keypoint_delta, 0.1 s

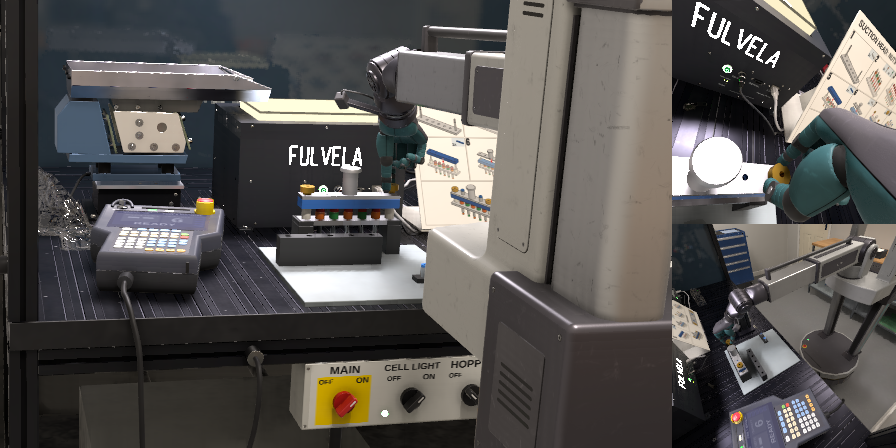R 118 379 1894, 1 100 0, 24 0 97, 2, tips 19 33 122, 16 65 123, 7 35 80, -8 31 74, -18 32 64. Base. Camera 509, 1 23 97, 100 -6 0

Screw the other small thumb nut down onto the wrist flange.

R500500500499500494502500506t500494500i499505500m500500500r500500500l500500500
